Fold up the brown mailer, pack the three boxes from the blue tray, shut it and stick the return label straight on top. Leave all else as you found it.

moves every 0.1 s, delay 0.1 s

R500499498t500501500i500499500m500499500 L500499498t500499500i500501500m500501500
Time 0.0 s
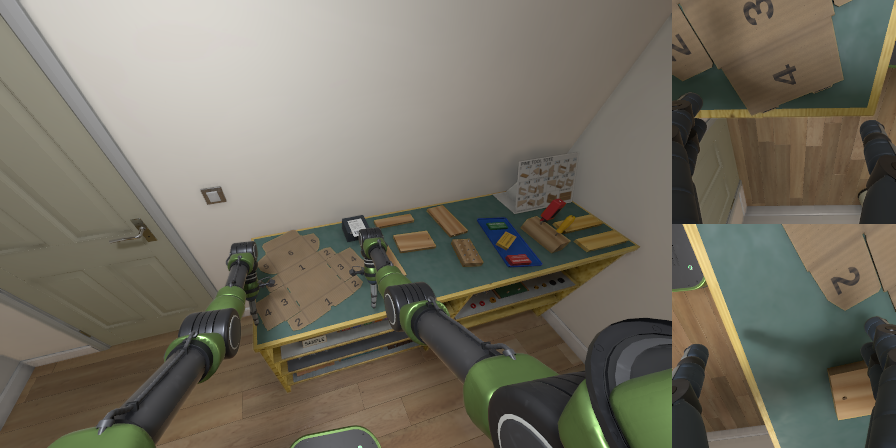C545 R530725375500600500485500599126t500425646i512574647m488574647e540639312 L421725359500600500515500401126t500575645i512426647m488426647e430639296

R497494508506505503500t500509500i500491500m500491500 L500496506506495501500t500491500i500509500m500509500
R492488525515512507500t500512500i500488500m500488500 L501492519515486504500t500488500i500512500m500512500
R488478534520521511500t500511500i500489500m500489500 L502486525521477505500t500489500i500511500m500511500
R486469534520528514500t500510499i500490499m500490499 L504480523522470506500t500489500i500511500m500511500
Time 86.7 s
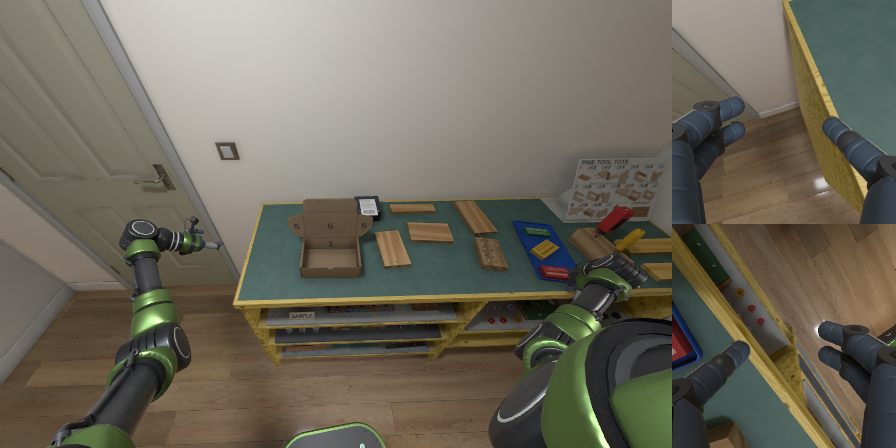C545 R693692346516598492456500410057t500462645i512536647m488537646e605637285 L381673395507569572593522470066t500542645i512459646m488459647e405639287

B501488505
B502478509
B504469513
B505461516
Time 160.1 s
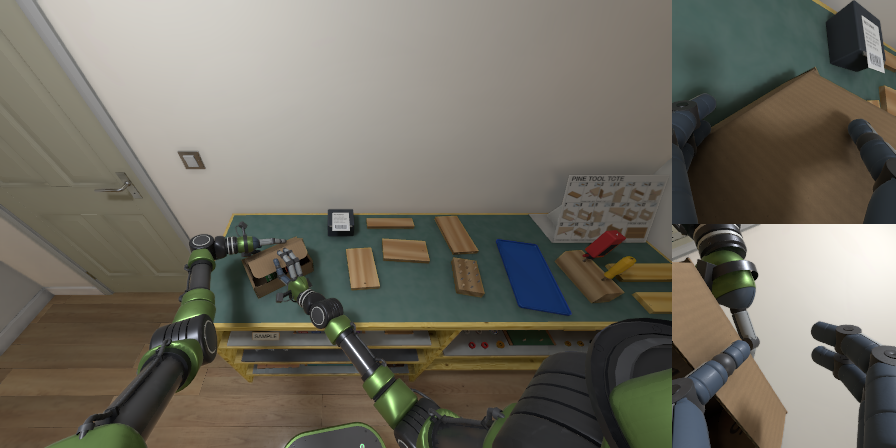C545 R451667369445462574547412490053t500461646i512531646m488531647e543665256 L433687399550567554584448486114t500565646i512436647m488432645e419640292

R500518505483501491500t500499501 L506503493506503504500m500514503
R501522503486501492500t500499501 L506504493507503505500
R501523503488501493500t500499500 L506504493508503506500m500513503
R501524502488501494500 L506505493509503507500m500513503
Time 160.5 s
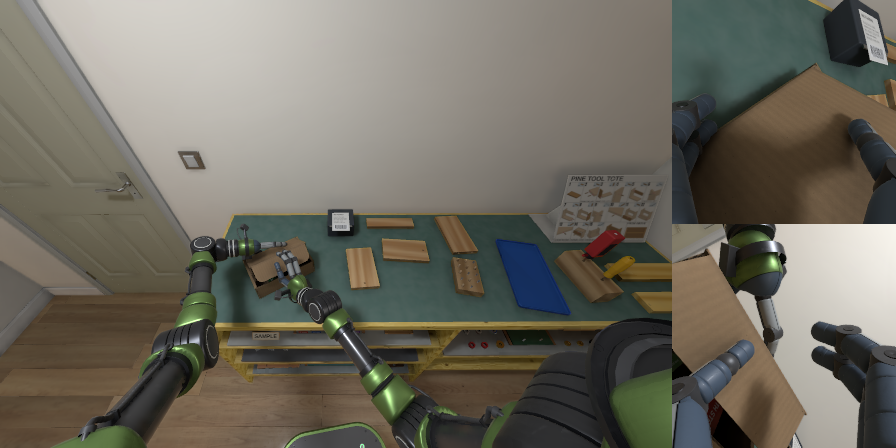C545 R450673370443481580539408506047t500467646i512531646m488531647e541665258 L433688399549566557586454479112t500565646i512436647m488435646e419642291

R501524503487501493500t500495501 L506506493509504508500
R501523501486500493500 L506506493509504509500
R502521499486500493500 L507507492508504511500
R507517490488500494500 L508509492508505513500
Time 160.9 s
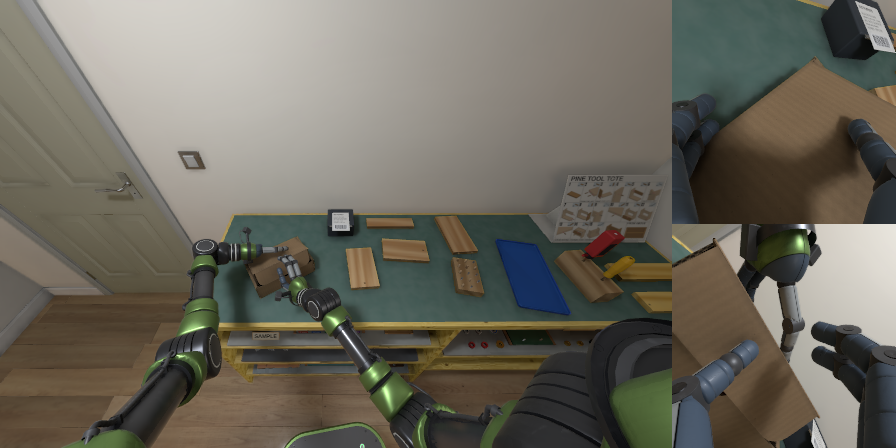C545 R450680371442497581532407519043t500470645i512531646m488531647e541665259 L434690397545564562589466471111t500565646i512436647m488437647e421645288

R514511481491500495500 L508513492507505516500m500509502
R524503472 L509519491506505521500t500501499m500505501
R533496468t500498500 L510523491505504525500m500498500
R535491470t500501500 L507511495504503520500t500499500m500498500
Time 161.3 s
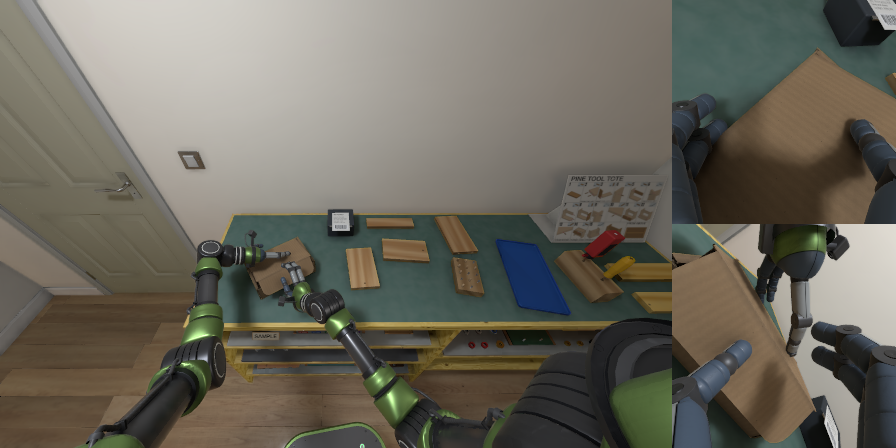C545 R455684364442508581527408528050t500463646i512531646m488531647e543665256 L436692396537566565592483464110t500567645i512436647m488443648e424648284

R531490476t500504499 L504503497m500498500
R522490484t500505499 L500491502501500502500m500499500
R515492491 L496484505500500496500m500498500
R508494495 L495483506500500495500m500498499
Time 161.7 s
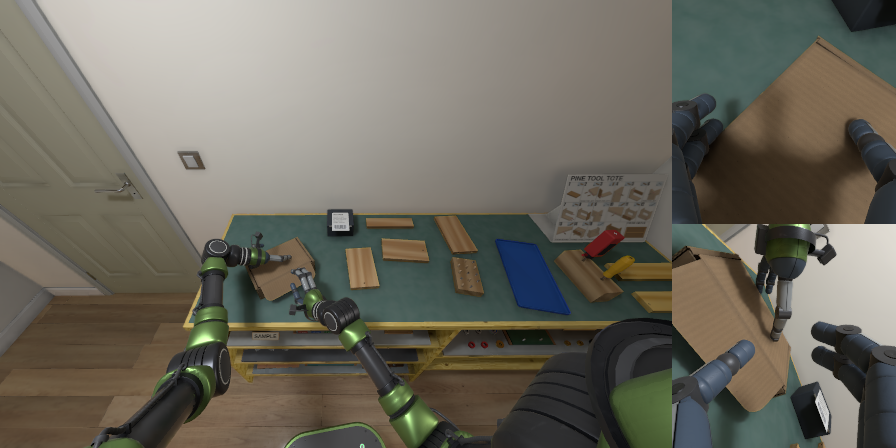C545 R463681357442508581527408529046t500467646i512531646m488531647e549666247 L436693396531568567593495463110t500565645i512436647m488440648e426650282

Lm500497499
Lt500499501
Lm500498499
L501498499501500500500
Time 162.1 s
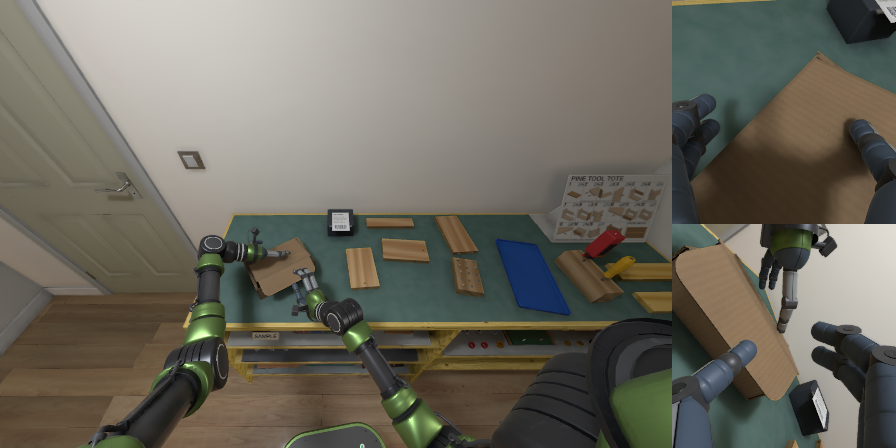C545 R465680356442508581527408529045t500468645i512531646m488531647e551666245 L435689397533567566592491462112t500565645i512436647m488437647e425648283

hold
hold
R494521506505496503500 L500498503496496494500
R488539512509492505500 L500497507491493489500t500500499
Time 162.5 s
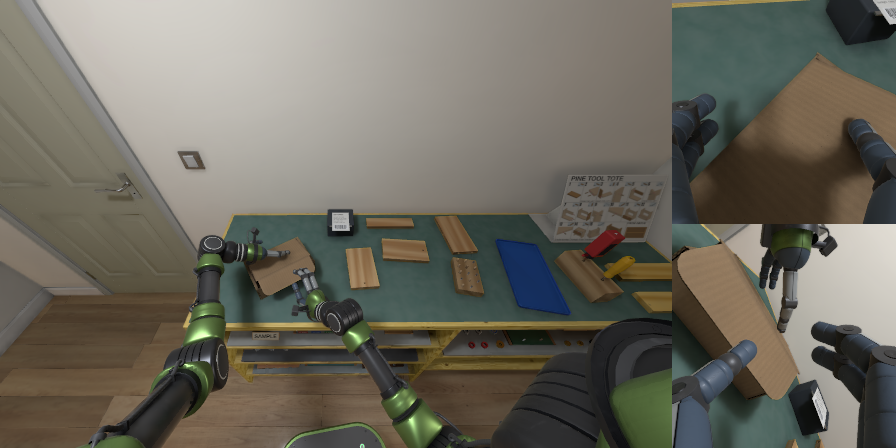C545 R465680357442508581527408528045t500468645i512531646m488531647e551666245 L435689397534566567592491462112t500565646i512436647m488436646e425649283

R485538520510492506500 L499495511488490485500
R484520524 L499495512486489483500
R487494521 L499495512486489483500t500501500
R491475515502499501500 L499495512486489483500
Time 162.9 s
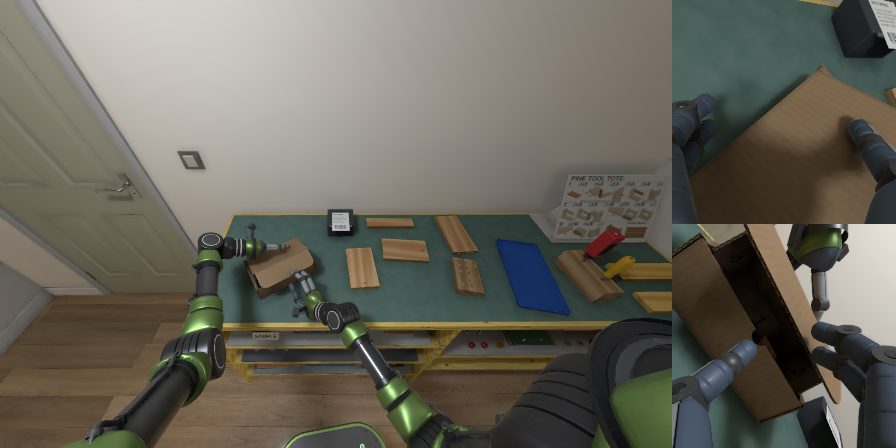C545 R460690363436497577530407522045t500468645i512531646m488531647e548666250 L435688400538569562593472475112t500565645i512436647m488436646e423645287

R494463509 L499494511486489483500
R496457507 L500494511486488482500
R495456508 L500495511486488482500
R493456510 L500495511487489483500
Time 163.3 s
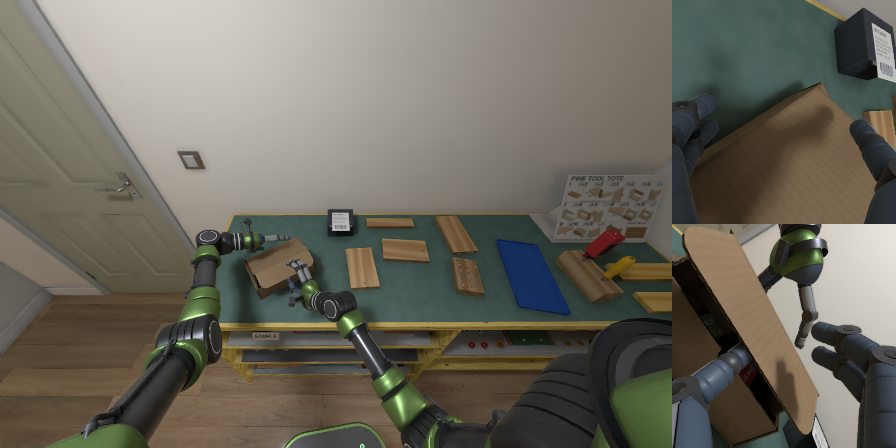C545 R458679366435496576530407521045t500468645i512531646m488531647e545666254 L435687404544570556587452492113t500566645i512436647m488436646e421640293

R491457514 L501498506490491487500
R489458516 L503500501493494491500
R488460519500500500500 L503501498
R488463518
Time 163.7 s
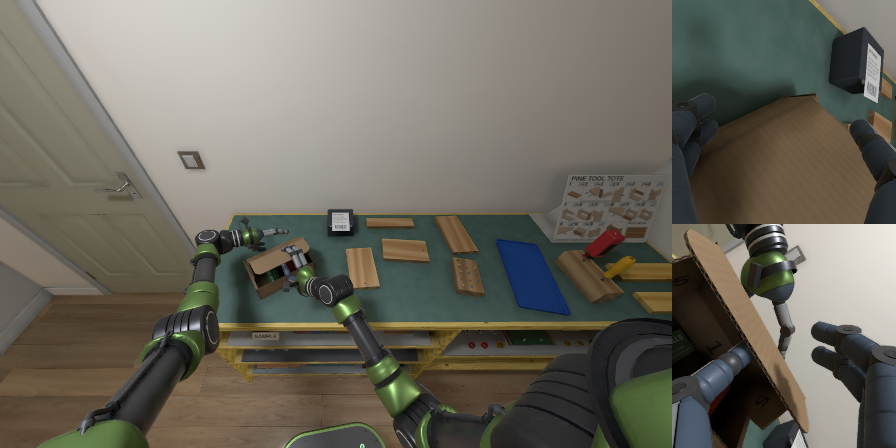C545 R455665371435496576530407521045t500468645i512531646m488531647e542665258 L435686406549570552579440506113t500566645i512436647m488436646e419636296

R495470509
R502478497
R509484486502500501500
R511487482504500503500
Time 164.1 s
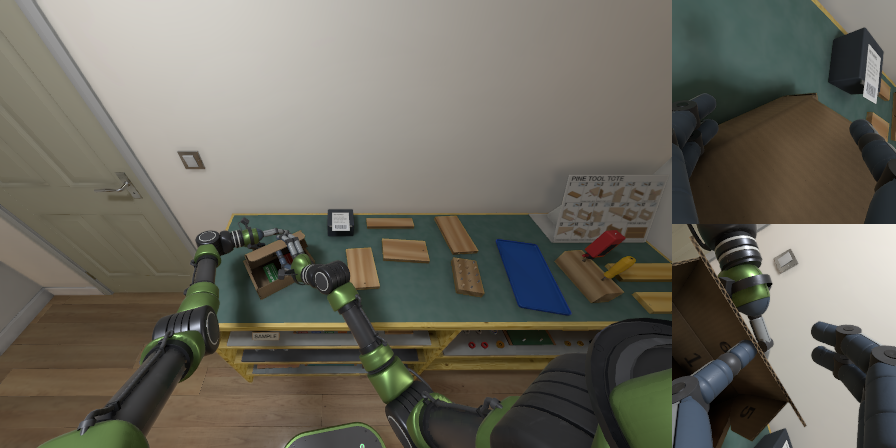C545 R453656373435497576530407521046t500468645i512531646m488531647e539664264 L435687406550570552579439507113t500566645i512436647m488436646e420637296

R509487483509500506500t500501500
R505486488515500510500
R502485492519500512500
R501485494520500513500
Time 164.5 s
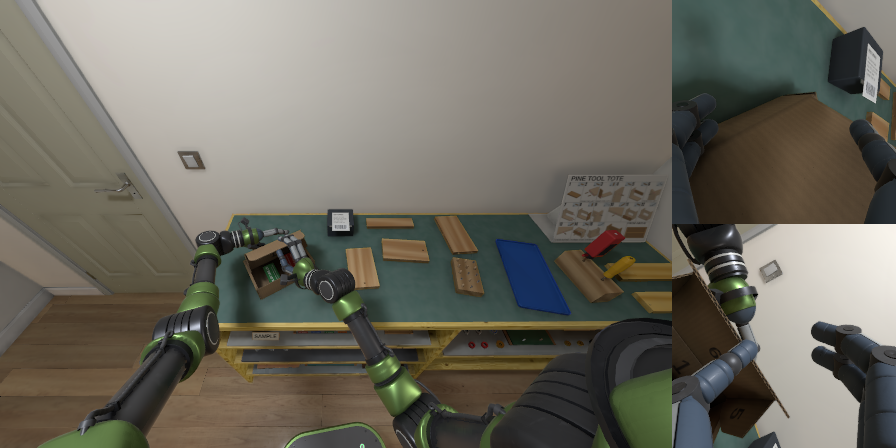C545 R455652369436484575537408512045t500469645i512531646m488531647e542665259 L435687406549570552579439507113t500566645i512436647m488436646e419637296

R501489495515500509500 L501499499
hold
hold
R501499499501500501500
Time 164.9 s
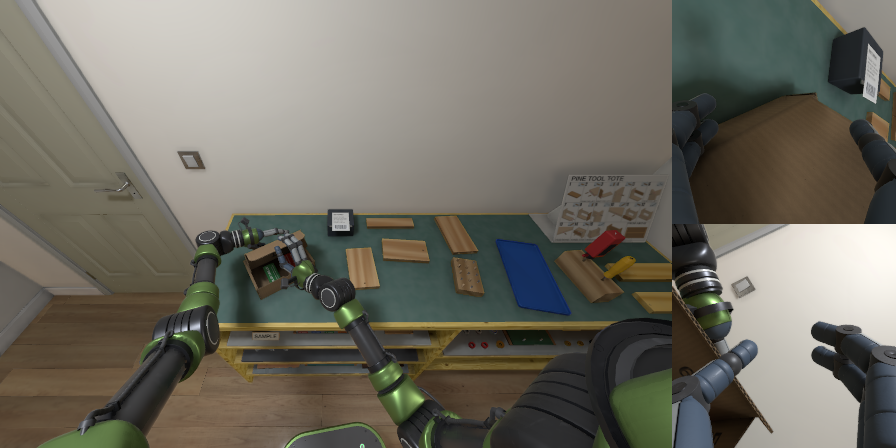C545 R455648368438467571545411498045t500469645i512531646m488531647e544665256 L435687406549570552579439507113t500566645i512436647m488436646e419637296

hold
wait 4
L501498498
hold
hold
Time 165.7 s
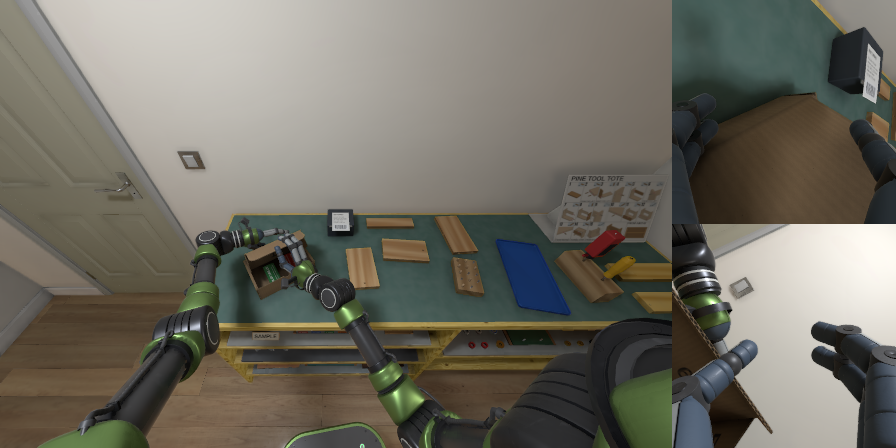C545 R455648368438466571546411497045t500469645i512531646m488531647e544665256 L435687406549570552579439507113t500566645i512436647m488436646e419637296

hold
R493496511503500502500 L502499496502500501500
R486495521506500504500 L503499494504501503500
R487501519508500505500
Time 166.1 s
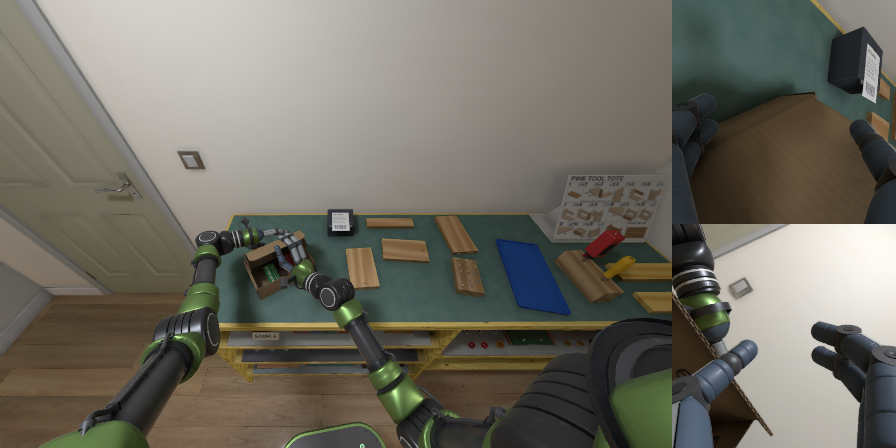C545 R454648369439465571547412496045t500469645i512531646m488531647e543665256 L435686406549570552579439506113t500566645i512436647m488436646e420637296

R494512509507500504500
R501522499505500503500 L501500498502501501500
R505526494504500502500 L502500497502501502500
R505529494t500499500 L503500496504501503500
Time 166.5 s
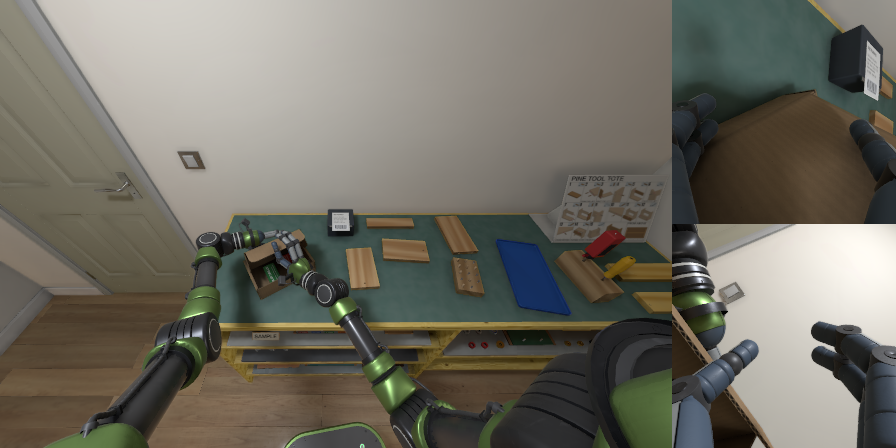C545 R452651373440457567551414490044t500469645i512531646m488531647e541664260 L436687405548569554581441504113t500566645i512436647m488436646e421639293

R504531495 L503500496504502504500
R502533498t500498500 L503501496505502504500
R500532500499500500500 L502500496505502505500t500499500
R497526504492500495500 L503501496505502505500
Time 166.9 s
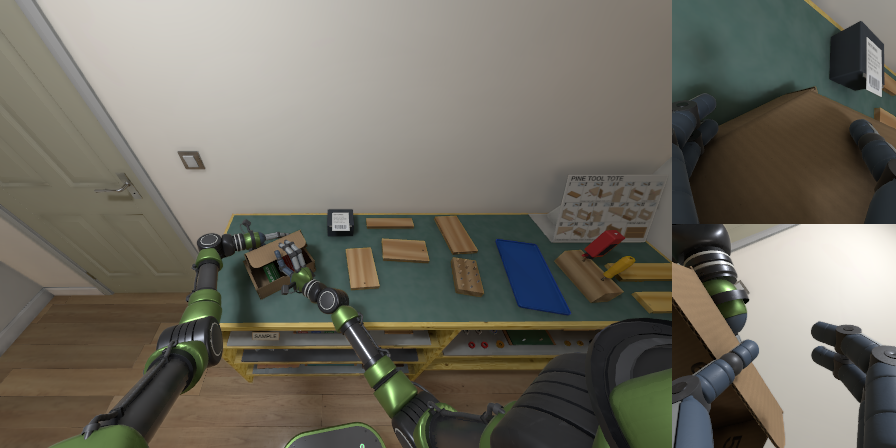C545 R453661372440455567551415489044t500470645i512531646m488531647e541665260 L436687404546568556583444500113t500566645i512436647m488436646e421641292

R495520506485500491500 L503501496505503505500
R495517507482500488500 L503501496505503505500
R496518507483501489500t500497501 L502502496506503505500
R497520506485501490500 L502502495506503506500
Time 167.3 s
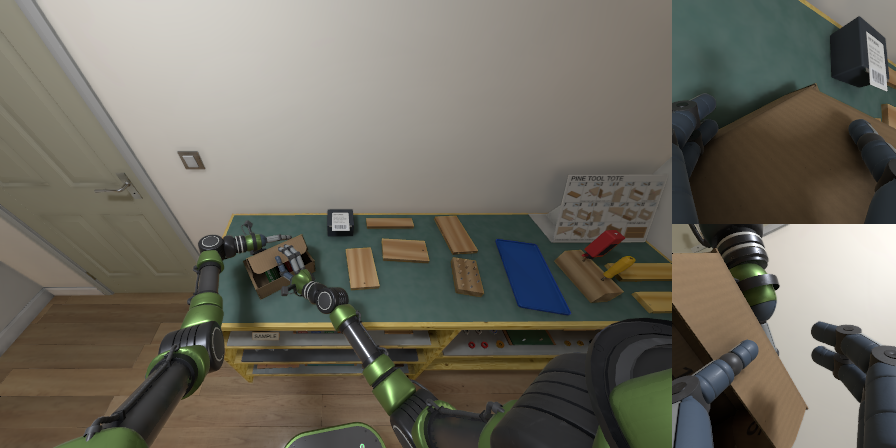C545 R451669373437471572544410501044t500470645i512531646m488531647e541664261 L437688403544568559586449494112t500565645i512436647m488436646e422643290

R498521506487501491500 L503503495507503507500
R499522505488501492500t500495501 L504504494508504508500
R499521504488501492500t500494501 L504504494508504509500
R500516503 L503503495506503507500
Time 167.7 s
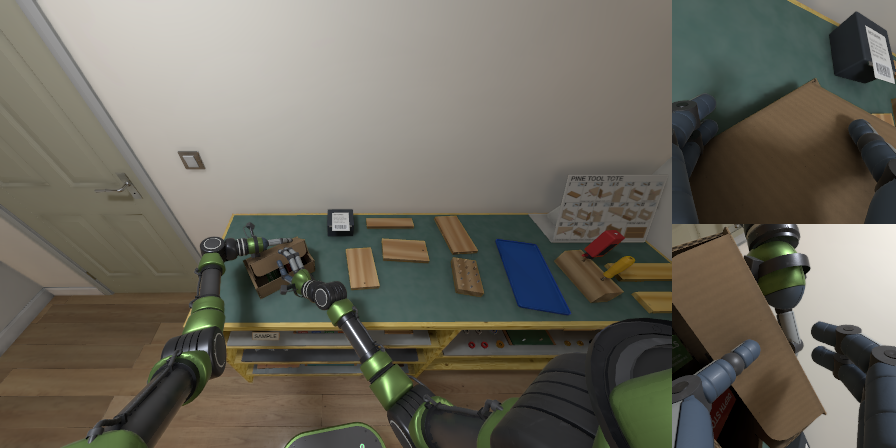C545 R450676375435487575535407515042t500471645i512531646m488531647e539664263 L438688402541566563589457487112t500565645i512436647m488436646e423645288

Rt500493501
R499503501498500498500
R499500501 L501500498501500500500m500500501
R499499501500500500500 Lt500501501
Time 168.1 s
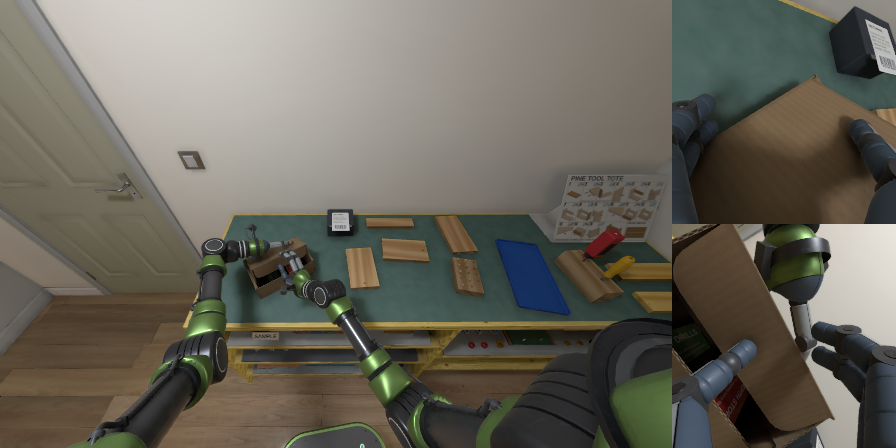C545 R450680375435495576531407520046t500467646i512531646m488531647e539664264 L438689402539565565591462484112t500565645i512436647m488436646e424646286

hold
Lm500501500
Rt500498500 Lm500501500
R500501500498500499500 L502502498501501502500t500496501i500503501m500503501
R500508499494500497500 L503504497503503507500t500492501i500506501m500505501
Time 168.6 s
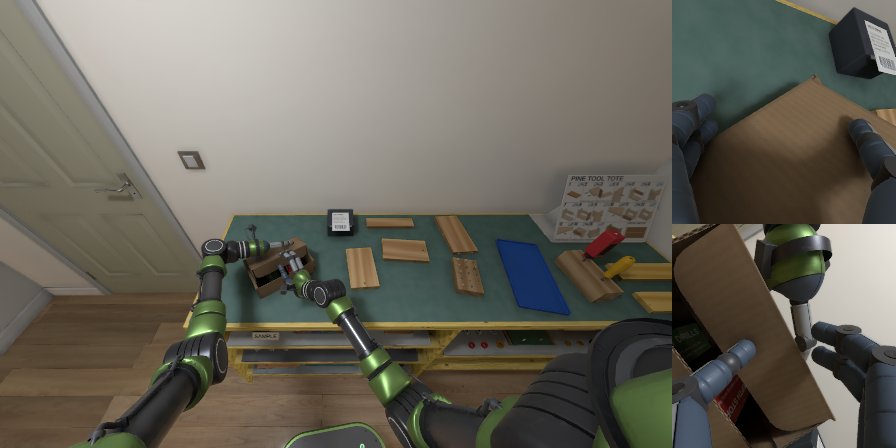C545 R450680376435495576531407521047t500467645i512531646m488531647e539664264 L438689402539565565591462483113t500565646i512436647m488435647e424647286

R504512494492500495500t500499501 L504506495505504512500t500491501i500507501m500507501
R509512486491500494500 L505509495506505515500m500506501
R518506478493500495500 L506511494506505519500t500495500i500501500
R530498471t500502500 L507513495505504523500t500497500
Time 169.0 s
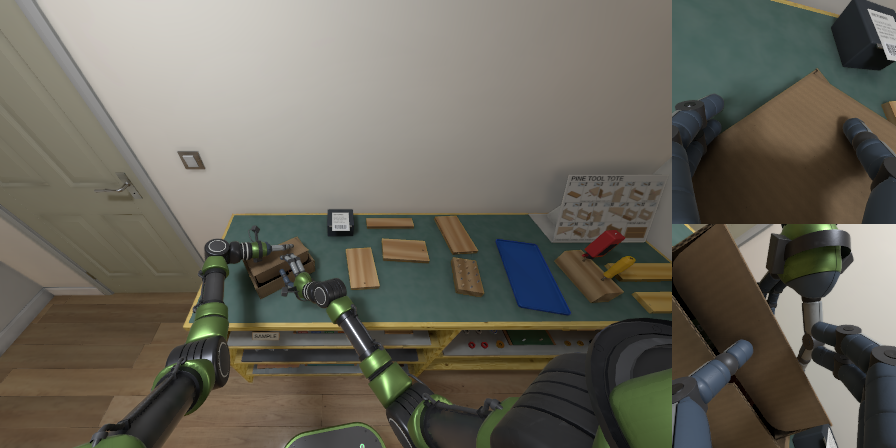C545 R452684373435506576526408529049t500464646i512531646m488531647e539664263 L439691401534566567594474478103t500560647i512443648m488438647e425648284

R537492470t500503500 L506512496503503522500t500499500m500502500
R537490473t500503499 L505508498502502517500i500499499
R530489480 L501498501501501508500t500501500i500498499m500501500
R522490488 L497486505501500499500t500502499
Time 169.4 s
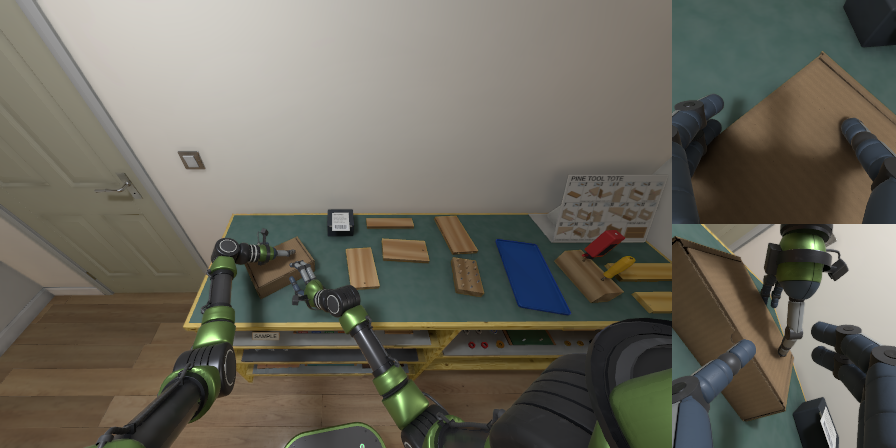C545 R462682364435509576524408531046t500468646i512531646m488531647e545666254 L440694400522569569596495474102t500559647i512442647m488439647e429650282

R513492493 L495481506501500495500
L495483505501500495500t500505499i500495499m500497499
R503497498
Lt500504500i500496500
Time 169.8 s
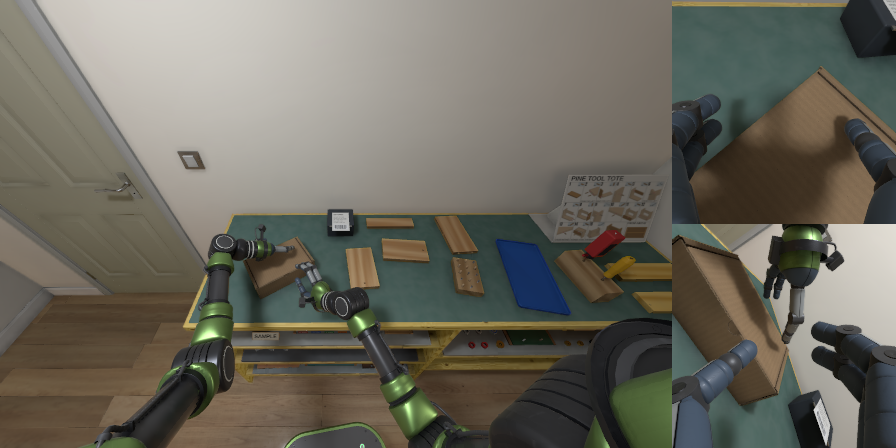C545 R467680362435509576524408531045t500468645i512531646m488531647e548666249 L439689402525568569596492473107t500563646i512439647m488438647e428649283

hold
Lm500499500
R503499503500501499500t500504500i500496500m500496500 L499496499499499499500t500496500i500505500m500505500
R514499521499507495500t500510500i500489500m500489500 L492484494496494497500t500488500i500512500m500513500
R526497543497514490500t500506499i500496499m500495499 L482469489492488494500i500512500m500513500
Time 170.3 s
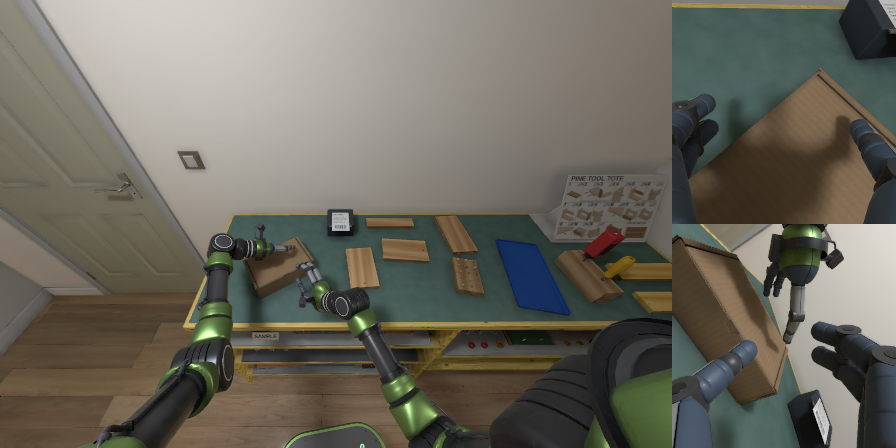C545 R467680362435509576524408531044t500469645i512530646m488530647e548666249 L439689402526568569596491473111t500565646i512437647m488437646e428649284

R537493559497519485500t500502500i500498500m500498500 L471459482487481490500t500489500i500512500m500513500
R542488567497522483500t500501500i500499500m500498500 L462456477482475486500t500489500i500512500m500513500
R544488569498523482500t500510497i500492498m500491498 L457465473480472483500t500489500i500512500m500513500
R545490569499524483500t500502500i500498500m500497500 L456479472480472481500t500489500i500512500m500513500
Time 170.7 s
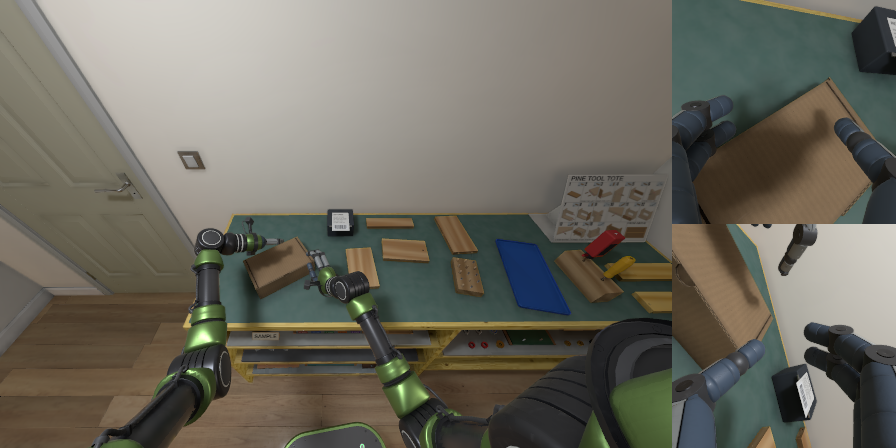C545 R477679378450518585517406530032t500475645i512525646m488524647e544665259 L431678397520574565598480492081t500550646i512452647m488453646e426651280

R545499568500524483500t500502500i500499500m500498500 L461498474483475482500t500489500i500512500m500512500
R545510566500524484500t500508498i500494499m500493498 L469512479486480485500t500488500i500510500m500505500
R543525562501523485500t500501500i500500501m500499500 L481515486491487490500t500495500i500505500m500505500
R539535555502520487500t500506498i500495499m500495499 L491509492t500495500i500504500
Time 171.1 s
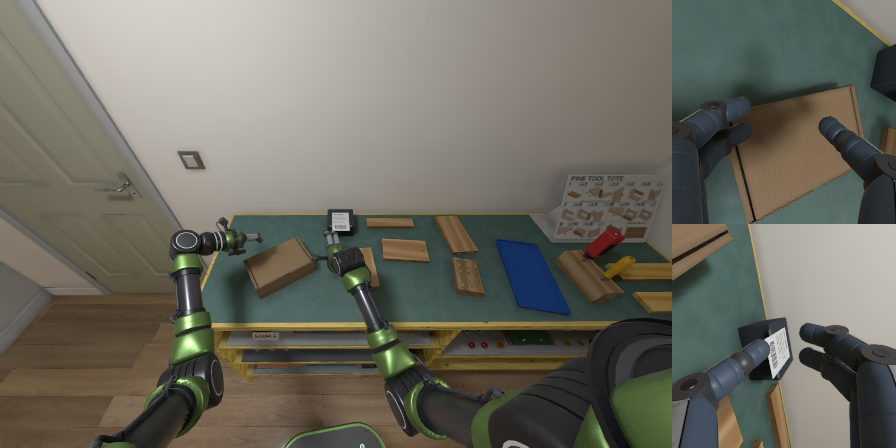C545 R492678401478526594507404528021t500481644i512520646m488519646e538661274 L418675389519582554590463525053t500537646i512466647m488467646e423653275

R528530538502514491500t500495502i500502501m500504501 Lt500496499i500504499m500504500
R516519520 L500500498t500497500i500502500m500501500
R507507506500503498500i500502501m500504501 Lt500499500
Rm500502501
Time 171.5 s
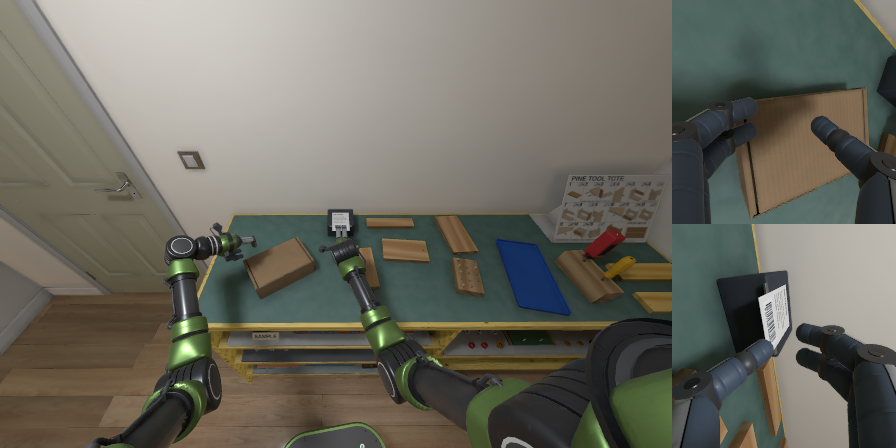C545 R502687415498526597501403526020t500481645i512519646m488518646e535657284 L415678387519583552586460532045t500531645i512470646m488470646e422653274

hold
R500500499
hold
hold
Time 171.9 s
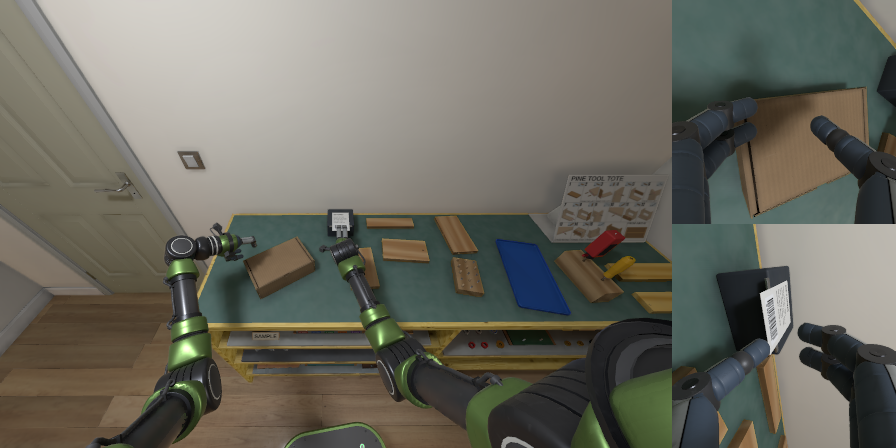C545 R503688416499526597500403526023t500479645i512520646m488520647e535656285 L415678387519583552586460532045t500531646i512470647m488470646e422654274

L501500500
hold
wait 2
R501509506
R501518513
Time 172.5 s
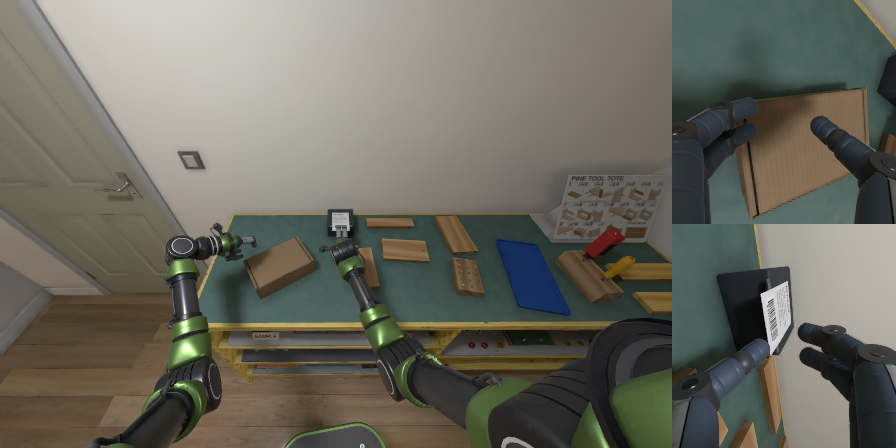C545 R502688415498526597500403526023t500479645i512520646m488520647e535656285 L415678387519583552586460532045t500531646i512470647m488470646e422653274

R501522519
R501519520
R501512519
R501506518
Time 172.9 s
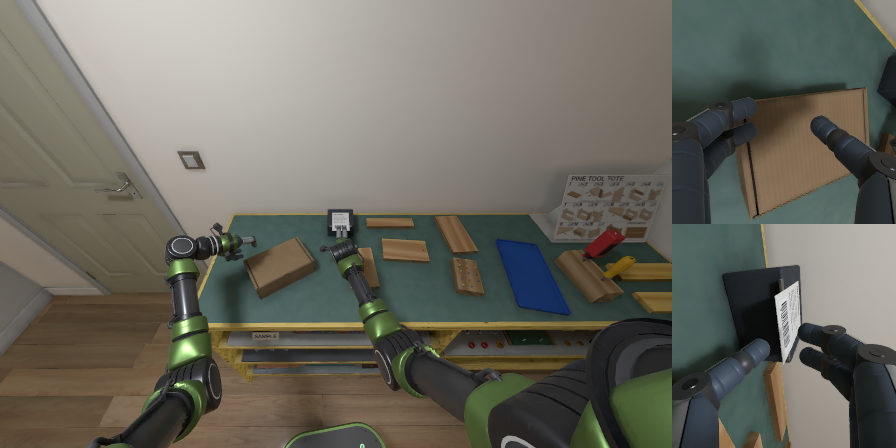C545 R502694421499526597500403526023t500479645i512520646m488520647e533654290 L415678387519583552586460532045t500531646i512470647m488470646e422653274

R501501517
R501499516
R501499511
hold
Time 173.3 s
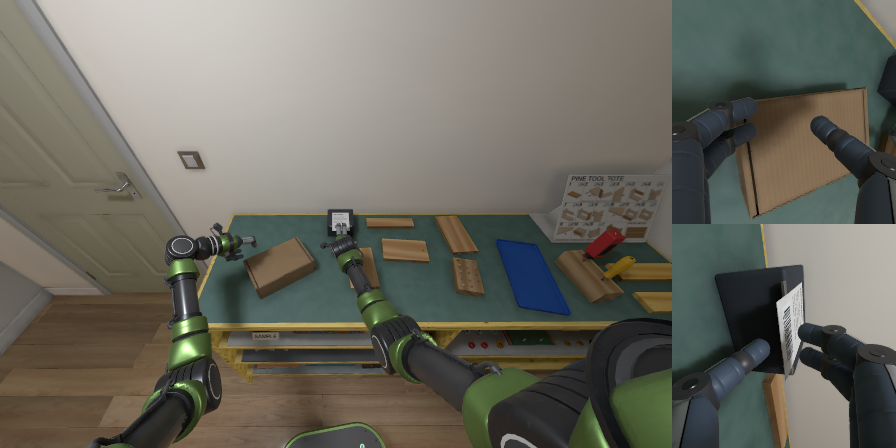C545 R503696426499526597500403526023t500479645i512520646m488520647e532650296 L415678387519583552586460532045t500531646i512470647m488470646e422653274

hold
hold
R500498499
hold
hold
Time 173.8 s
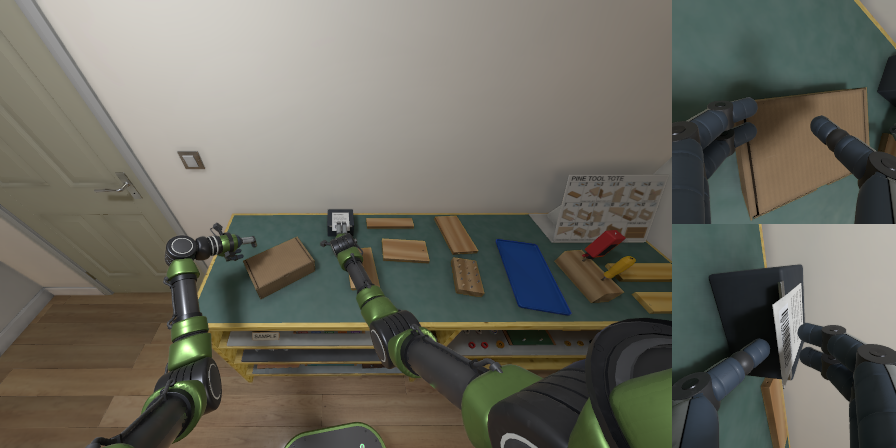C545 R503696428498526597500403526023t500479645i512520646m488520647e532649298 L415678387519583552586460532045t500531646i512470647m488470646e422653274

Rt500504500i500496500m500496500
Rm500495500
R501499499t500504500i500495500m500495500
Rt500504500i500495500m500495500
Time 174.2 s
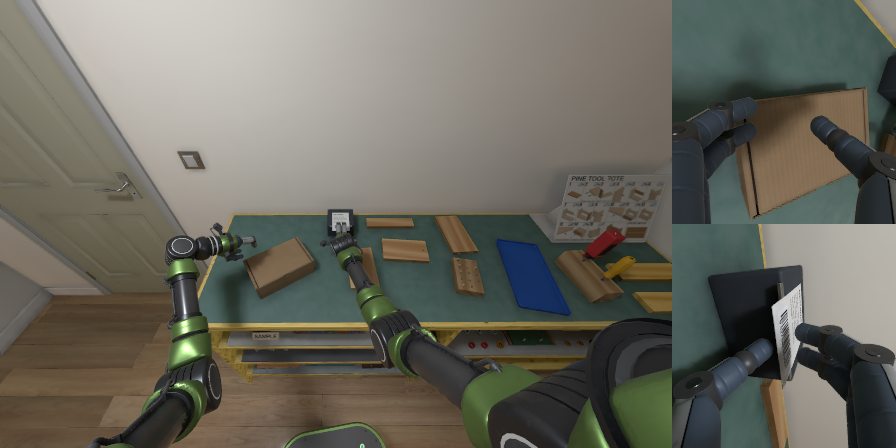C545 R502696428498526597500403526017t500482645i512517646m488517647e532649298 L415678387519583552586460532045t500531646i512470647m488470646e422653274

Rt500504500i500495500m500495500
Rt500504500i500495500m500495500
Rt500504500i500495500m500495500
Rt500504500i500495500m500495500
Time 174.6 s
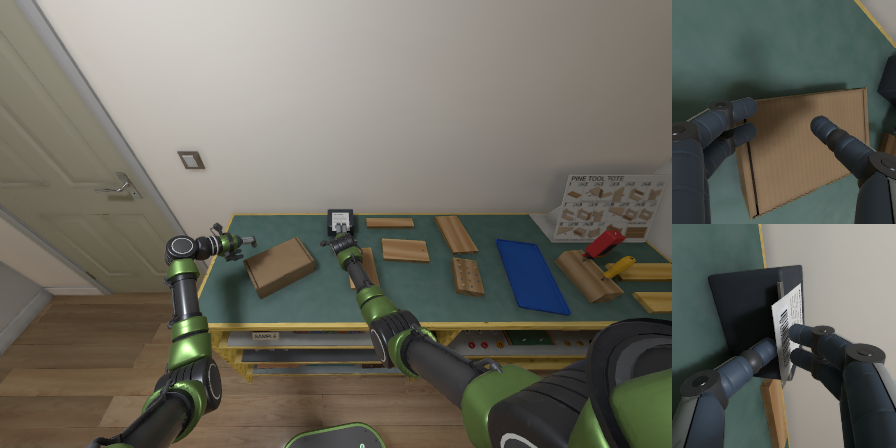C545 R502696428498526597500403526007t500487645i512511647m488511647e532649298 L415678387519583552586460532045t500531646i512470647m488470646e422653274

Rt500504500i500495500m500495500
Rt500504500i500495500m500495500
R501498499t500504500
R501494499t500501499i500499499m500498499
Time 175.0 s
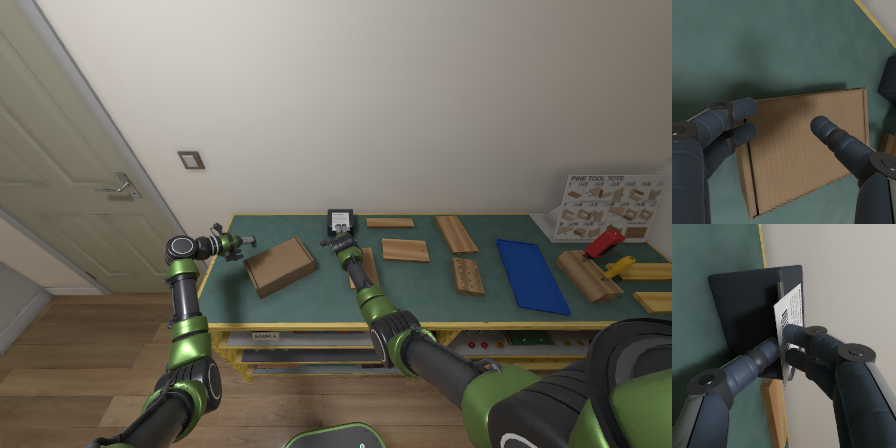C545 R502696428498526597500403526000t500490646i512507647m488507647e532649298 L415678387519583552586460532045t500531646i512470647m488470646e422653274

R501488499t500504498i500496498m500496498
R501482499t500507496i500494497m500494497
R501477498t500508496m500494497
R501472496t500508496i500494497m500493497
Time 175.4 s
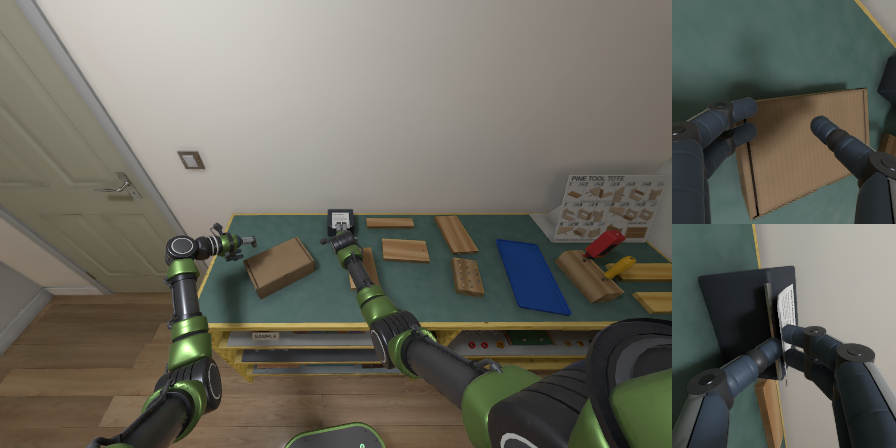C545 R503692428498526597500403526000t500491645i512506646m488506647e532649298 L415678387519583552586460532045t500531646i512470647m488470646e422653274

R500467494t500507497
R499459490
R497453485
R488450476500496500500 L500499500
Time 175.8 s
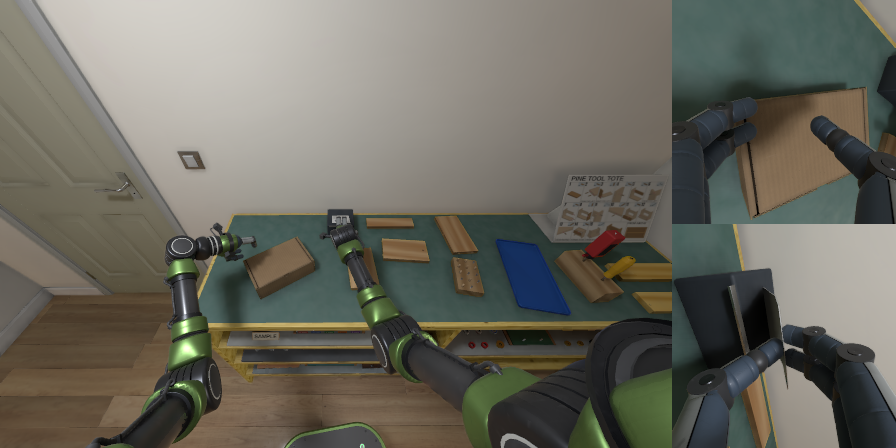C545 R502681427498526596500403526000t500492644i512505646m488505646e532650296 L415678387519583552586460532045t500531646i512470647m488470646e422653274

R476451466500493500500
R463460455500489500500
R453472447501487500500
R449486441501485500500
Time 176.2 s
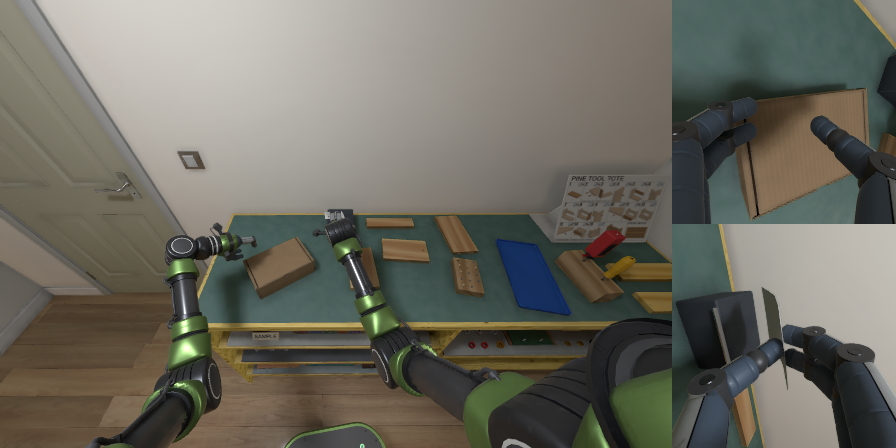C545 R494667416491527596498404527000t500492644i512505646m488505646e532653290 L415678387519583552586460532045t500531646i512470647m488470646e422653274

R447497438500485500500
R447506438500484500500
R446513438500484500500
R444518442500483500500
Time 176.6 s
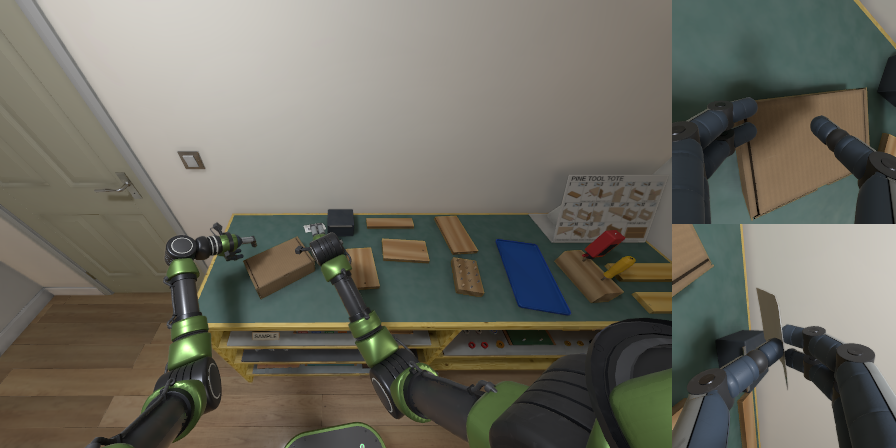C545 R477666397475527593493404526000t500492644i512505646m488505646e531658279 L415678388519583552586460532045t500531646i512470647m488470646e422653274

R441521448501482500500
R436521464501480500500
R435518480501480500500
R451512492500484500500
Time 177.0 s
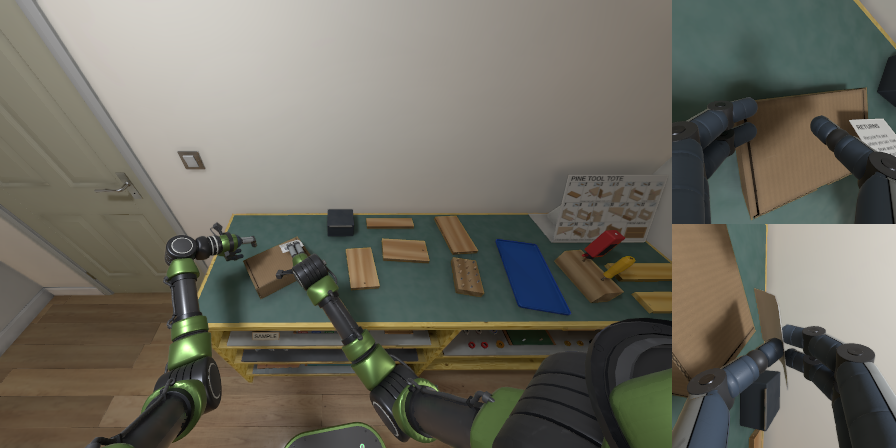C545 R456673382457526587488403523000t500492644i512505646m488505646e531661271 L415678388519583552586460532045t500531646i512470647m488470646e422653275

R472506497
R490502498
hold
hold
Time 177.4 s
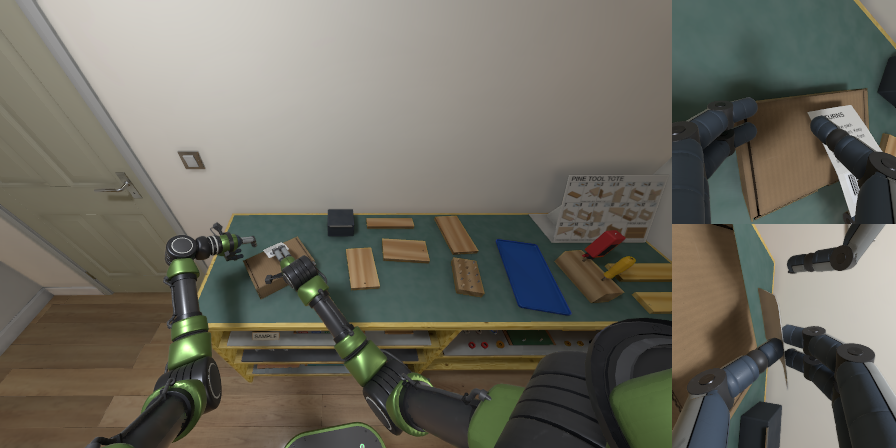C545 R447675380448526581486403522000t500492644i512505646m488505646e528659273 L415678388519583552586460532045t500531646i512470647m488470646e422653274

hold
hold
R501511500 L512500507
R502522499 L524501514501500500500
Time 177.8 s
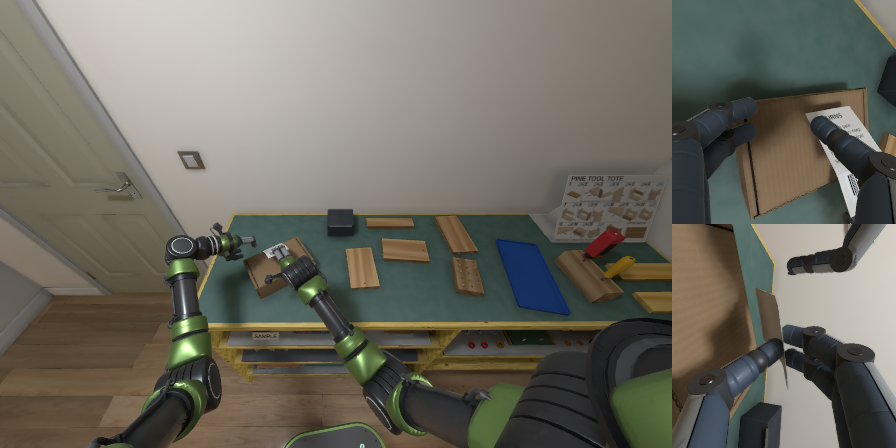C545 R446675381448526581486403522000t500492644i512505646m488505646e527659274 L415678388519583552586460532045t500531646i512470647m488470646e422653274

R503530498498500499500 L534502520501500499500
R504530496496500498500 L537502522
R505525495491500495500 L537502523501500499500
R505520494487500492500 L537503522501501499500
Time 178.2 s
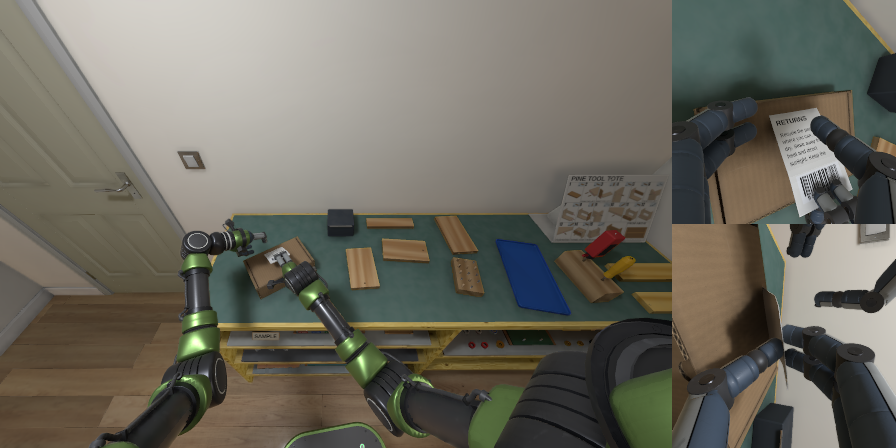C545 R447684380448529581484404524000t500492644i512505646m488505646e528660273 L425679394520583552586459531045t500531646i512470647m488470646e425652277

R503514495486500491500 L537503522
R502509496488500492500 L535504521501501499500
R502505498492500495500 L528510515
L520516508501500499500
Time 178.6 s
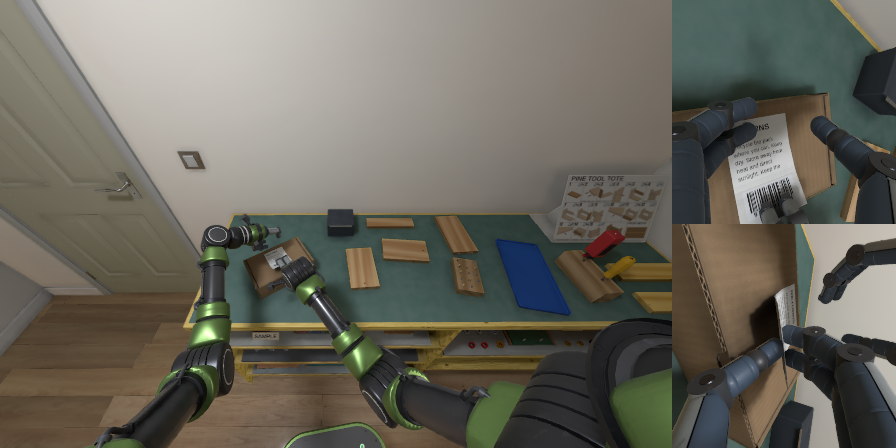C545 R448689379451544576476410537000t500492644i512505646m488505646e526658276 L436681401521582553586458530045t500531646i512470647m488470646e428650282

R502500499498500499500 L511518502
L505517499
L502514498
R501499499 L501512498
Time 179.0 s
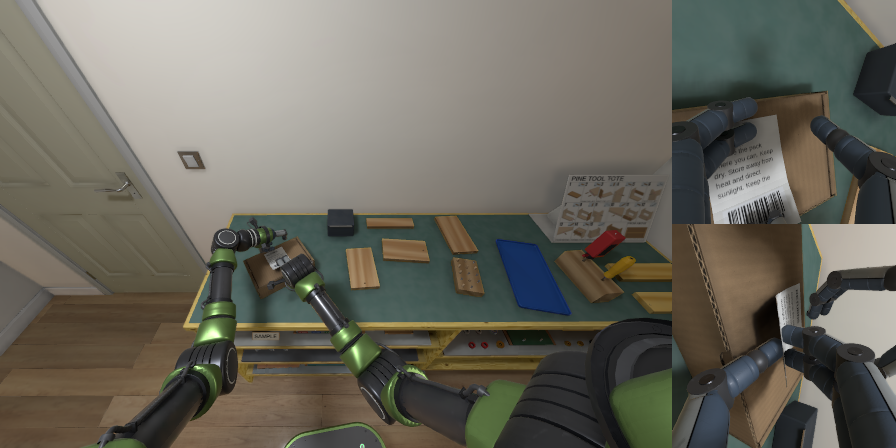C545 R448690379452547574475412539000t500492644i512505646m488505646e525657277 L440686403522582553585458530045t500531646i512470647m488470646e430650283

L504510495
L506506491
R500499500 L510505486
R500500501 L511504483m500498501
